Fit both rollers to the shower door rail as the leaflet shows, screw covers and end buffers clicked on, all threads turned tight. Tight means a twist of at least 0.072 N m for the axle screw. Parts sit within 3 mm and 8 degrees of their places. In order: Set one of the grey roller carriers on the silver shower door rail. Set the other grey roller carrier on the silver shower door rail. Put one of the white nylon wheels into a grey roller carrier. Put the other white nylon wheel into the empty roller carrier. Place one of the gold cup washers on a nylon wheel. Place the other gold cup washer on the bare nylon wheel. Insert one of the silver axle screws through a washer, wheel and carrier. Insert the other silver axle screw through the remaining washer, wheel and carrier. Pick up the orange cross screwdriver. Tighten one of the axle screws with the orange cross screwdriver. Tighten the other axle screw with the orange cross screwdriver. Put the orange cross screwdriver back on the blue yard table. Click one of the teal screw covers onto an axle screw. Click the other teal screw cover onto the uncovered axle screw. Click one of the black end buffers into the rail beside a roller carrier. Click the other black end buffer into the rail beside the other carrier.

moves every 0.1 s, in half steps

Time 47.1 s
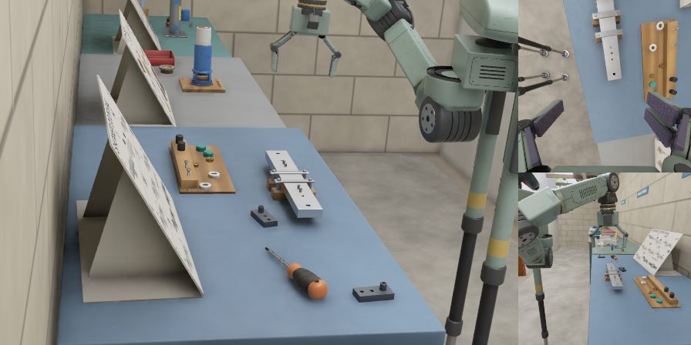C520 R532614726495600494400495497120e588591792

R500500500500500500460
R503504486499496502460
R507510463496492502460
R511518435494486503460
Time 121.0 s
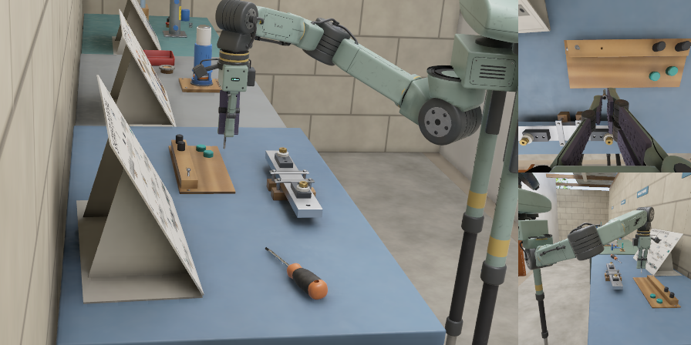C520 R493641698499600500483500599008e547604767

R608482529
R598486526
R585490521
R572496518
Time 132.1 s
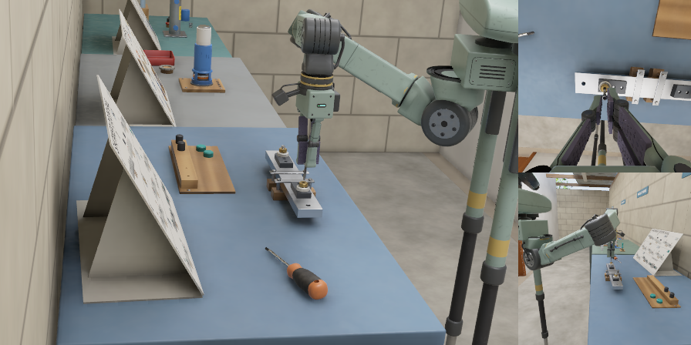C520 R535640655500600500475500597008e539595743

hold
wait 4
R500502500
R498504499
R497508501
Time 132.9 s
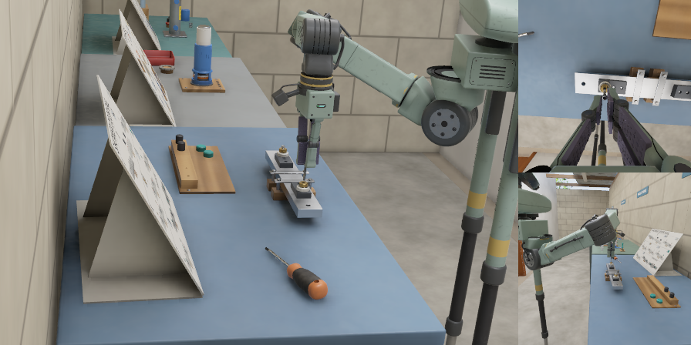C520 R535640655500600500475500597008e539596743

R499510502
R500510500
R500510500
R500512500
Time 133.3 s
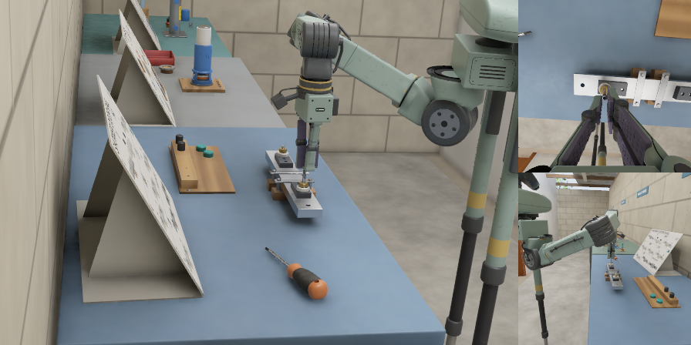C520 R535642655500600500475500597008e539596744

R500512500e495512502
R500512500
R500512500
R500512500
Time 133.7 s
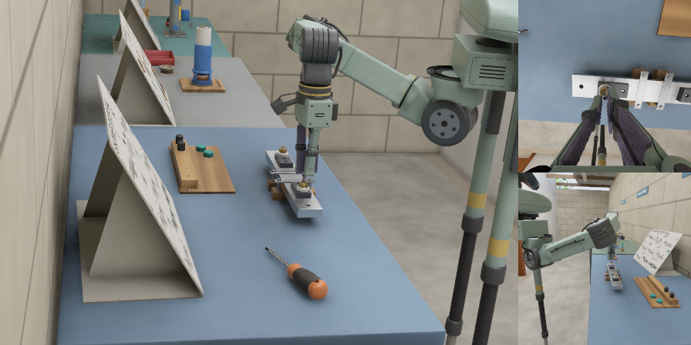C520 R535645655500600500475500597008e538598744

R500510500
R500510500
R500510500
R500512500
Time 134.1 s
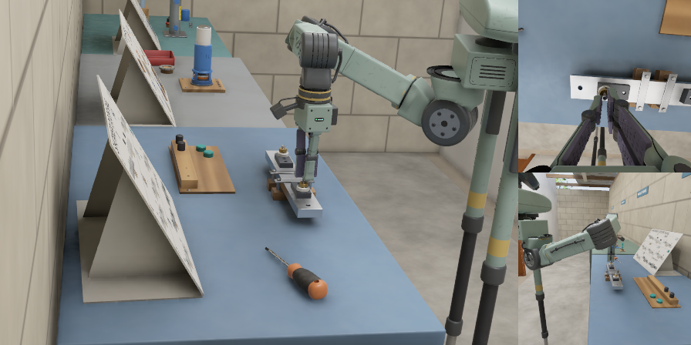C520 R535647655500600500475500597008e537599744

R500512500
R500508500
R500504500
hold
hold
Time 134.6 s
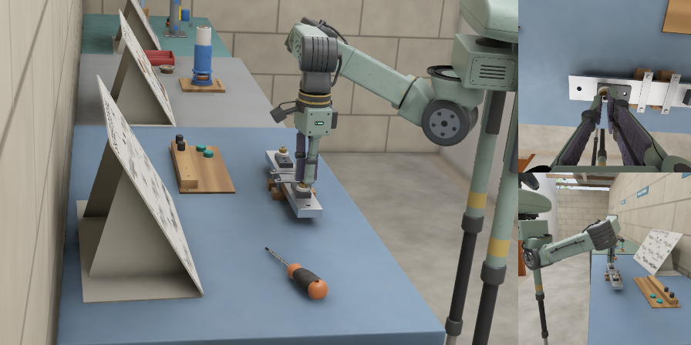C520 R535649655500600500475500597008e537600744

R500502500500500500510
hold
hold
hold
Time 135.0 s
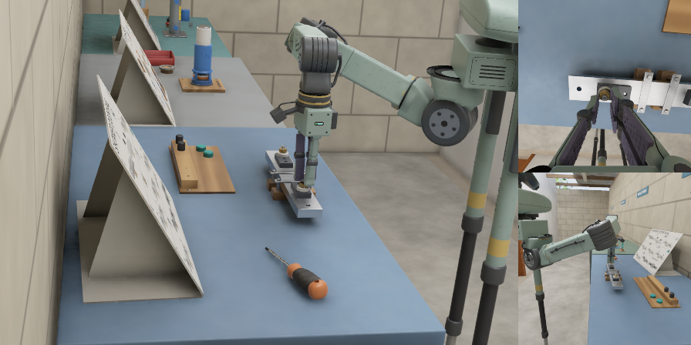C520 R535649655500600500475500597018e537600744

hold
hold
R502492501499500502500
R501478503500500504500
R505466512498500512500
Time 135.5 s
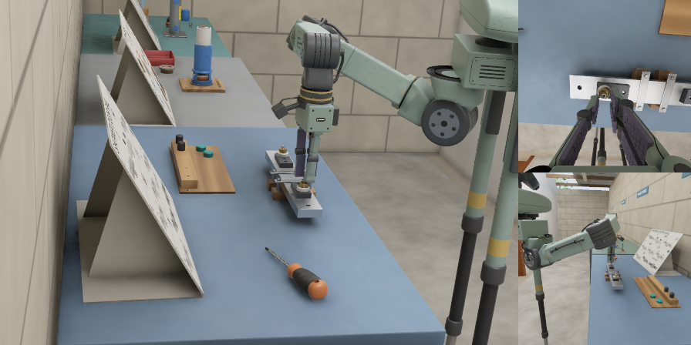C520 R535646655498600500475500597018e538599745

R514460524495500525500
R518460533495500534526e529476542
R518466533495500534500e518498538
R515476527495500529500e511506529
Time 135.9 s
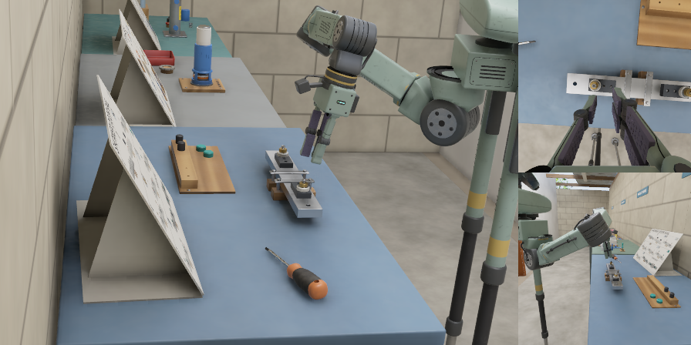C520 R538639661477597496475498597025e543595752

R511482520497500521500e512496523
R508488514498500515500e512492516
R503496506499500506500
hold
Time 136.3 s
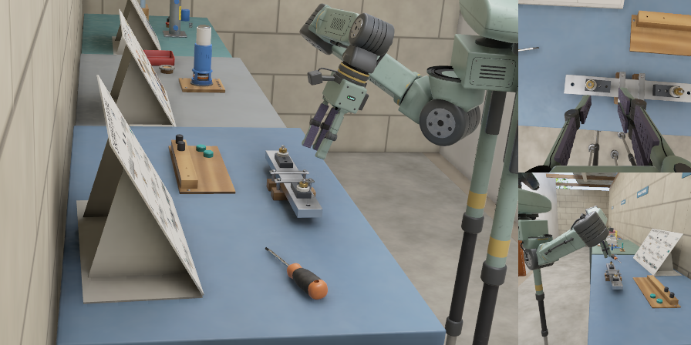C520 R540636664466594493475498597044e545594756

hold
hold
B499501501
B497505503
B494511505
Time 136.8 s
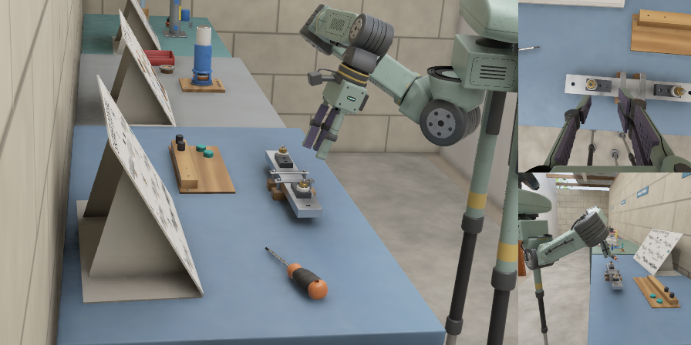C520 R540636663466594493475498597044e545594755

B491517508
B487523512
B484528515
B482532517
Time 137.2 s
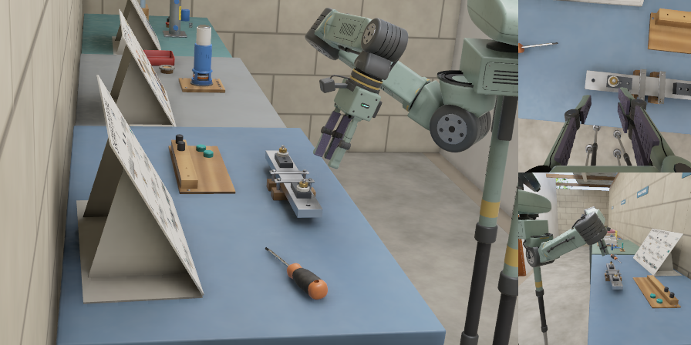C520 R547636649467594492472498596044e549594741

B480535518
B478538519
B477541521
B476542522
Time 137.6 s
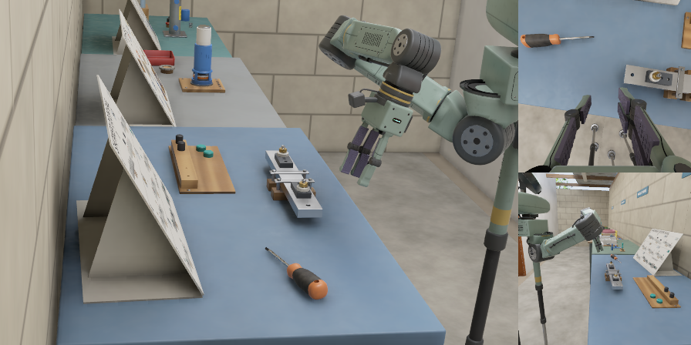C520 R559636626467594491466498594044e556594718

B475542523
B476541522
B477540521
B478539520
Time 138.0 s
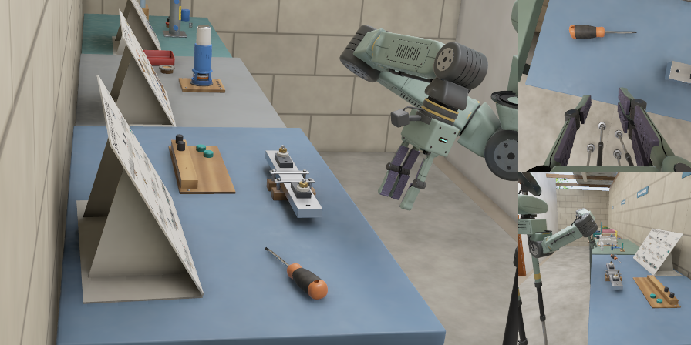C520 R575636600468594488460498592044e565594691

B479536519
B481533517
B484529515
B487524513
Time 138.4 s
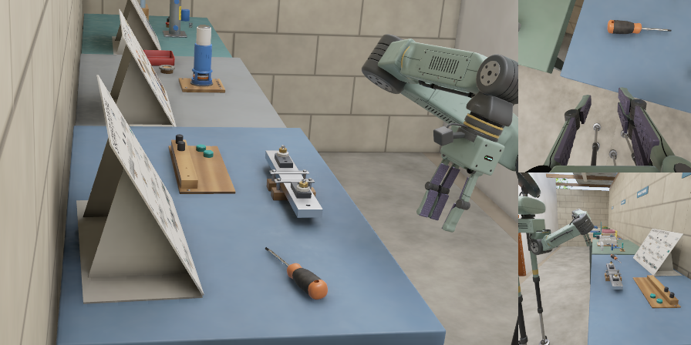C520 R588636580468594487455497589044e574594671

B489519510
B492514507
B496508504
hold
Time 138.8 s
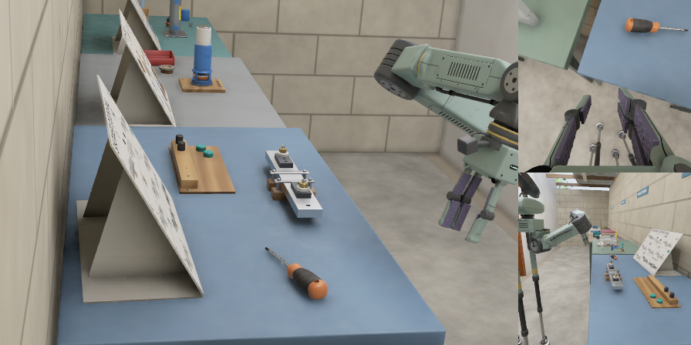C520 R595636572469594486453497588044e578594662

hold
hold
hold
hold
